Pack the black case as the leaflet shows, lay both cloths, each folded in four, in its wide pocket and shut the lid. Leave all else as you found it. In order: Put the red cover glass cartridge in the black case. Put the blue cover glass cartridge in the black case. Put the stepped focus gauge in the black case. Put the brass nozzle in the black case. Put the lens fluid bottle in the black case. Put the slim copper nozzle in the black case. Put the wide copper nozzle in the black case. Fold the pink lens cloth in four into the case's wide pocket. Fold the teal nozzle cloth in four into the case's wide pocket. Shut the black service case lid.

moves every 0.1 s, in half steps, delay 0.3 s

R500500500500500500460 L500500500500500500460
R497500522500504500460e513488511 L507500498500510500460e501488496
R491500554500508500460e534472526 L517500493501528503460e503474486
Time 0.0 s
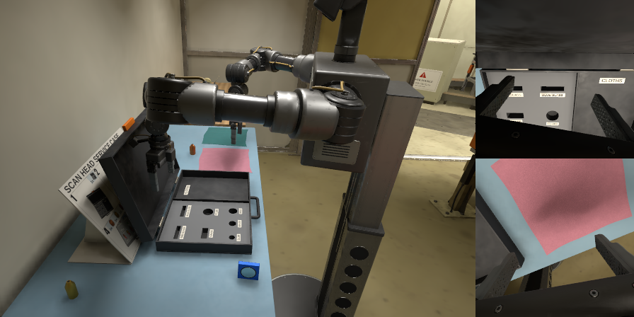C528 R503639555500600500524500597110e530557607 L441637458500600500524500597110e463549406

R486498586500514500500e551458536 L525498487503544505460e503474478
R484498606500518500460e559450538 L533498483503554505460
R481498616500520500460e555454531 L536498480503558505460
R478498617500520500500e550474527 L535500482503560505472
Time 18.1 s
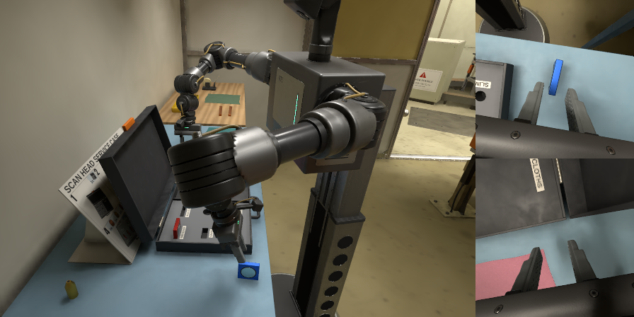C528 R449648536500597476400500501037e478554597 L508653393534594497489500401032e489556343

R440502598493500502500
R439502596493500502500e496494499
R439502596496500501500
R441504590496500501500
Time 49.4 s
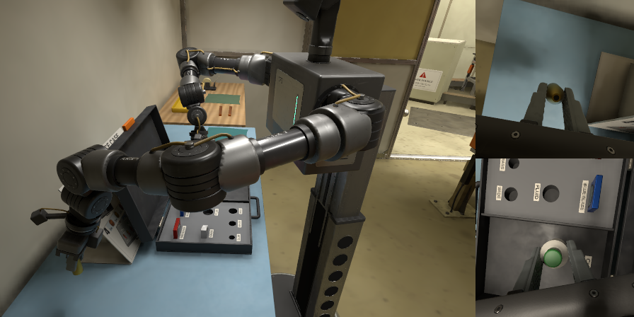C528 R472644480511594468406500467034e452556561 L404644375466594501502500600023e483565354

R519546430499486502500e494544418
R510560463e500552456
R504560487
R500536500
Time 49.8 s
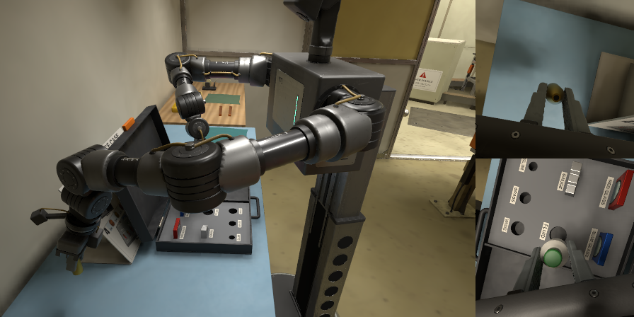C528 R477647459516594471411501454034e446558535 L404644375466594501502500600023e483565354

hold
R499500502500500500500
hold
hold
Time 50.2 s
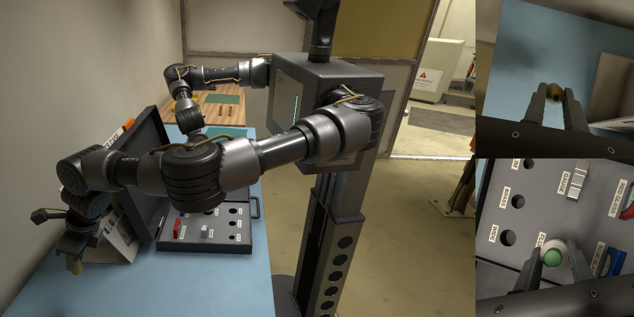C528 R478657456516594470412500452034e446567529 L404644375466594501502500600023e483565354

R500502500
R500506500
R502510501
R502512501
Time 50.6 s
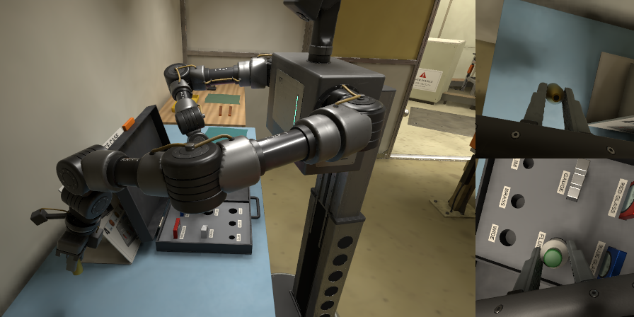C528 R478657456516594470412500452034e446567529 L404644375466594501502500600023e483565354

R500512500
R500510500
R500510500
R500512500
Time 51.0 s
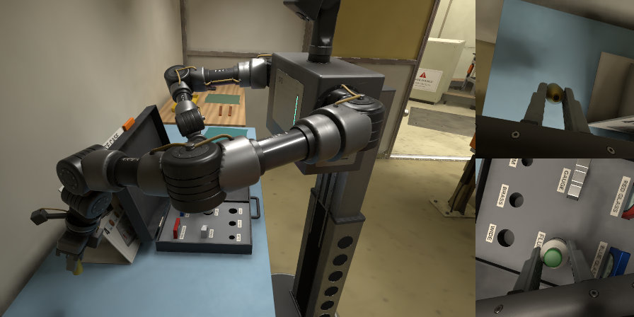C528 R478659456517594470412500452034e446569529 L404644375466594501502500600023e483565354

R500512500
R502512501
R502512501
R500512500
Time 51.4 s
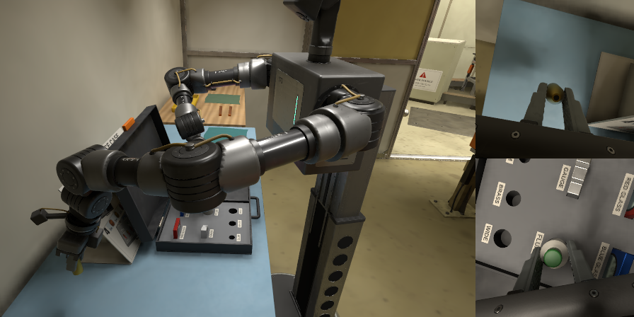C528 R478662456516594470412500452034e447570529 L404644375466594501502500600023e483565354

R500512500
R500512500
R500512500
R500512500
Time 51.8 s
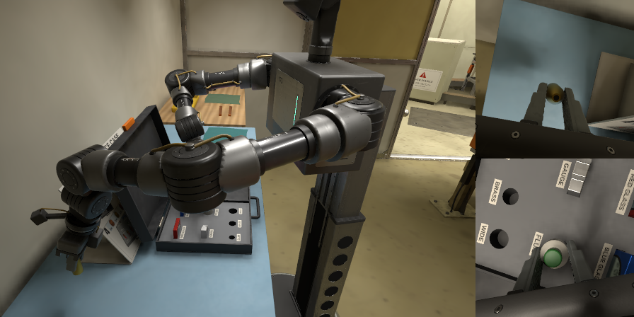C528 R478664456516594470412500452034e447573529 L404644375466594501502500600023e483565354

R500500500
hold
hold
hold
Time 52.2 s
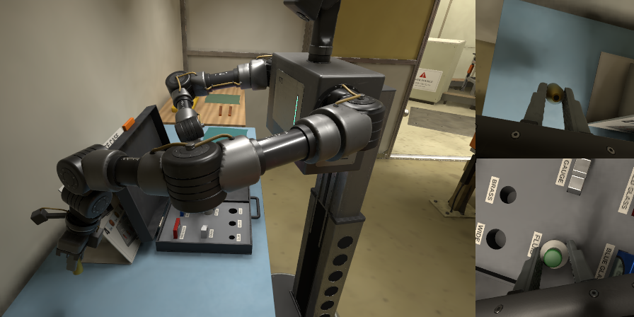C528 R478666456516594470412500452034e447574529 L404644375466594501502500600023e483565354

hold
hold
R500500500500500500516
hold
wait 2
